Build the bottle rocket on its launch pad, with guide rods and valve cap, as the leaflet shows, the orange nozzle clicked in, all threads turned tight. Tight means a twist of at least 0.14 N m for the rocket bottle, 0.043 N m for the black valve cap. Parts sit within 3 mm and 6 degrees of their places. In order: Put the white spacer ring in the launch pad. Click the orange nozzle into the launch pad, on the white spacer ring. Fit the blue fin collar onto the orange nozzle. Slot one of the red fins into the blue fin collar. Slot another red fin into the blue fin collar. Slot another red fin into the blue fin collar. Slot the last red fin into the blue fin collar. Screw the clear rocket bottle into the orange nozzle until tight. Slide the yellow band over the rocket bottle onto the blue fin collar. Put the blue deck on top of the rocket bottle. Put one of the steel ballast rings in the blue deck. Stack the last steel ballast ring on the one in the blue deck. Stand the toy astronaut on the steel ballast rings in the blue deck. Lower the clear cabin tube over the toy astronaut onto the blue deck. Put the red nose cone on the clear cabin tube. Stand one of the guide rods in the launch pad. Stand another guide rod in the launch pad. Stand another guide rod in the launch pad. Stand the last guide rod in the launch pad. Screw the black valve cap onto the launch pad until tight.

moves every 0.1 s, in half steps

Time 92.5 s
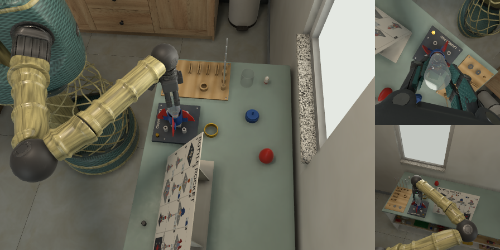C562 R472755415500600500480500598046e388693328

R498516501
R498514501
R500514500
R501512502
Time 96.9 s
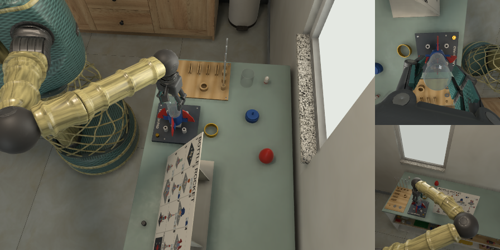C562 R472761415500600501410500544062e386667338

R498498501500478500500e500514494
R498500501500450500500
R500500500500424500500e501530485
R501500502502408499500
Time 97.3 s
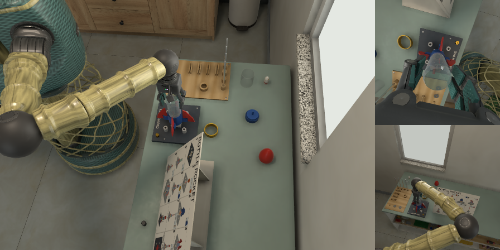C562 R472761415500600501401500511062e387671336

R501500502502400499500e502544480
R500498500499398498500e504566473
R500500500499398498500e506558479
R500502500502398499500
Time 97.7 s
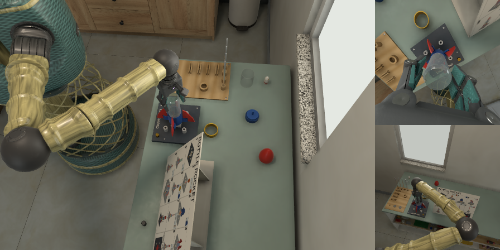C562 R472761415500600501422500438062e387682331

R499500503502398499500e503518495
R497498505500398500500
R499498503499398498500e506514498
R500498500501398497500
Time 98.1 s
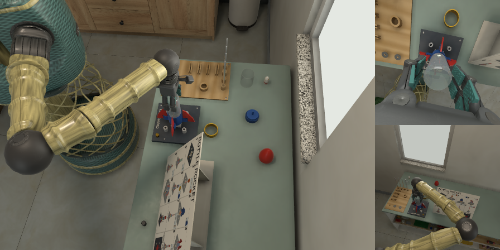C562 R472761415499600501488501401062e388686330

R500500500502398499500e503516497
R500500500500398500500
R499500503499402498500
R499500503499416498500e501512496
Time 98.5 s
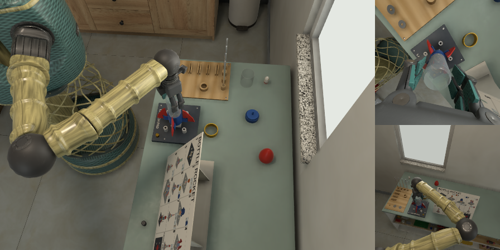C562 R472761415499600500560501420062e388688329

R498498501500438500480
R500498500500468500500
R501500502500490500500
R499500503
